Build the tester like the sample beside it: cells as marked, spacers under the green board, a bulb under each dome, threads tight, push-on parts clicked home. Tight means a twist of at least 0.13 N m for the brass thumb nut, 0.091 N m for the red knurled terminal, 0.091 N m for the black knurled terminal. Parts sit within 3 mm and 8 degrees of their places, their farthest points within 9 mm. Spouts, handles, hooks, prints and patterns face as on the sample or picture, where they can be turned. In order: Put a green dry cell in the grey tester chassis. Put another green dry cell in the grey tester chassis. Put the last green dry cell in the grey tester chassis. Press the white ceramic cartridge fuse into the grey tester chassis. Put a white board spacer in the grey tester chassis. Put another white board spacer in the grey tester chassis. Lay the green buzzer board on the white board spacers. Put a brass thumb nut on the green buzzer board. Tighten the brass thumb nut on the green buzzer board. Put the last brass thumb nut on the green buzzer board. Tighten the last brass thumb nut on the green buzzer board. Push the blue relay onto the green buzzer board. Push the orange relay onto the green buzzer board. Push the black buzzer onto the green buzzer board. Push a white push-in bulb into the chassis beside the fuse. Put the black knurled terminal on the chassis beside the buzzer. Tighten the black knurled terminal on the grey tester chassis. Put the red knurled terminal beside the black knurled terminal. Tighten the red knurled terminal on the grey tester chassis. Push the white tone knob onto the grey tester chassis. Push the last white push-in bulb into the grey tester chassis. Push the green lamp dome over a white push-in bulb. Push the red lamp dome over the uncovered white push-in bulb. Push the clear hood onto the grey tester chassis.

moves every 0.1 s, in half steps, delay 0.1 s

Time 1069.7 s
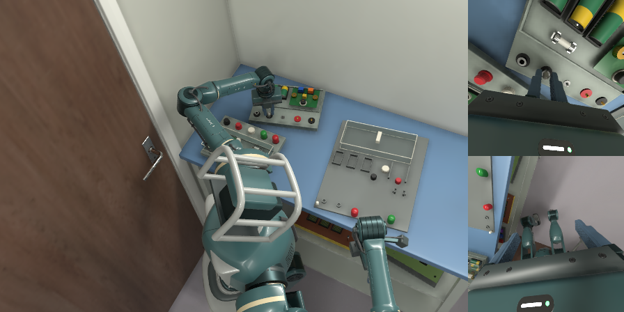C556 R539840375500600501514501401110e536795301 L473890550499600500600501503018e412815513

L508474492
L519474481500498500500
L542480464500488500500
L559488449500478500500
L572496438500472500500e537512524
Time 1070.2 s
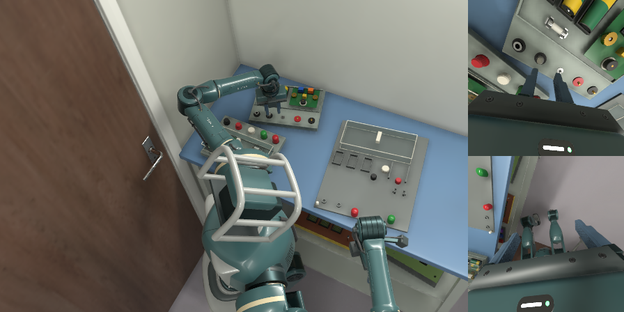C556 R539840375500600501514501401110e536795301 L479884545499600500600501509033e412814513

L578500432500468500500e541514526
L582500430500466500500e550514529
L580500428500464500500e558516529
L582500428498464498500e566522530
L580500430498464498500
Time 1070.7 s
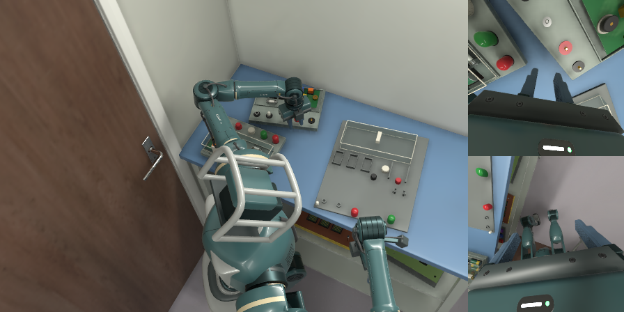C556 R539840375500600501514501401110e536796301 L500883526499600501592501539033e425817520

L580500430500466500500
L580502430500466500500
L582500430500464500500
L580500430500464500500
L580500430500464500500
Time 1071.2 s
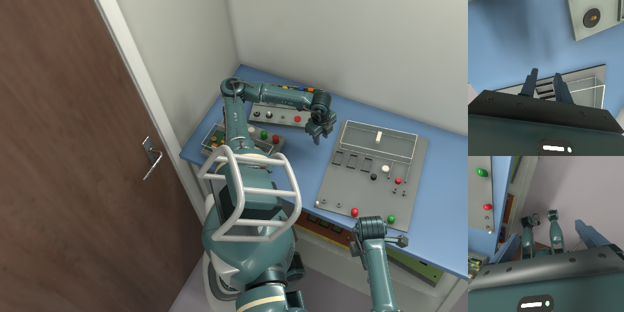C556 R539840375500600501514501401110e536795301 L522884507499600500575501566033e448824526

L580500430500464498500
L580500430500464498500
L578500430500466500500
L580500430500466500500
L580500430500466498500e596508465
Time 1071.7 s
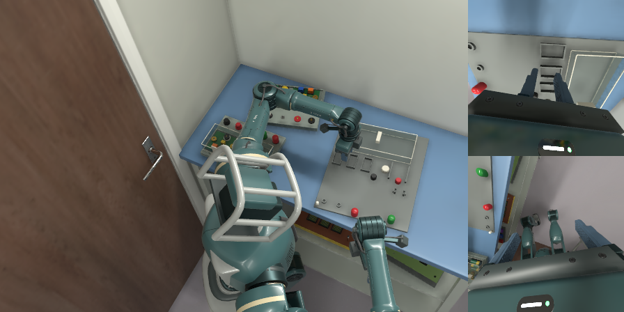C556 R539840375500600501514501401110e536795301 L544884489499600500550500587033e475830524

L580500430500464498500e595508457
L580502430500464500500e591508451
L576508434500466500500
L569514440502466498500
L548522457502466498500
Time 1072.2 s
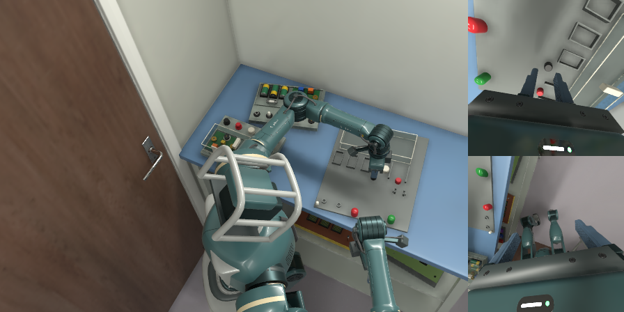C556 R539840375500600501514501401110e536795301 L565885470499600501520500598033e500833512

L530528474500468500500
L513522489500476500500
L504512496500486498500
L500504500500494498500
hold
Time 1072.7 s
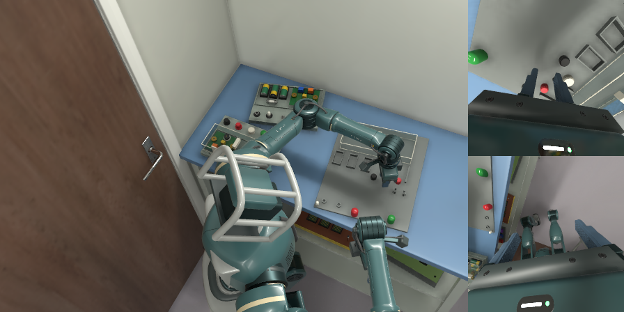C556 R539840375500600501514501401110e536795301 L571890465500600501498499600033e508836505

hold
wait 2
L496498506500498500500
L491496512500494500500
L487496515498482500500
L485498519498468500500
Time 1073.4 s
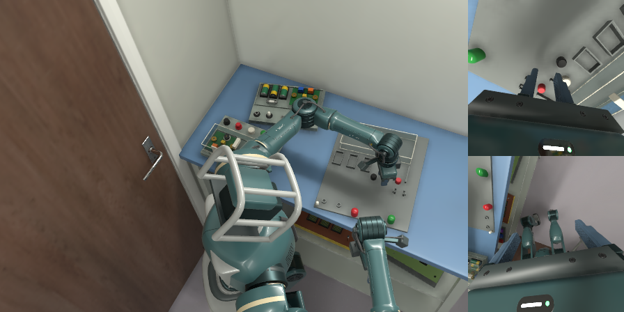C556 R539840375500600501514501401110e536795301 L569889467500600501494499600033e507836506

L485498521500454500500
L485498521500444500500
L485498517500440500500
L487500515500440500500
L491500512500440500500
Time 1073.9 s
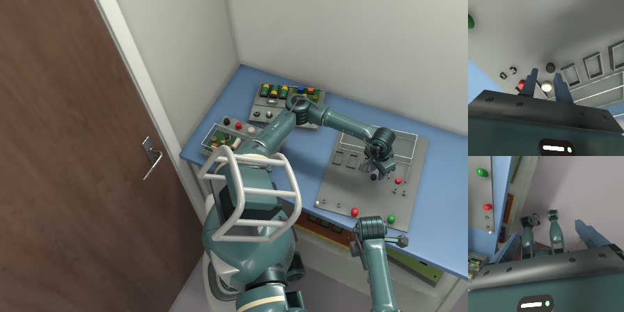C556 R539840375500600501514501401110e536795301 L565889472500600500449500586033e502836510

L494500508500438500500
L496500506500440500500
L498500504500444500500
L500500502500456500500
L500500500500472500500
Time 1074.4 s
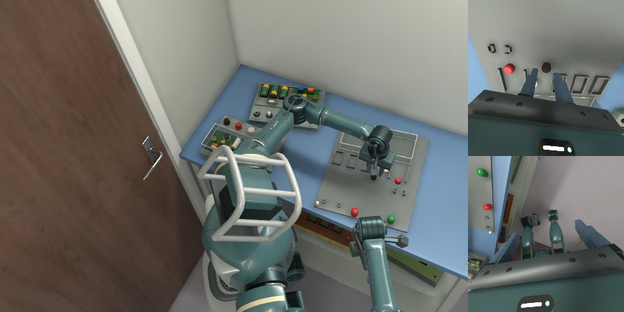C556 R539840375500600501514501401110e536795301 L564889474500600500412500548033e499837512

L500500500500486500500
hold
hold
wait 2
L498508498
L498518498
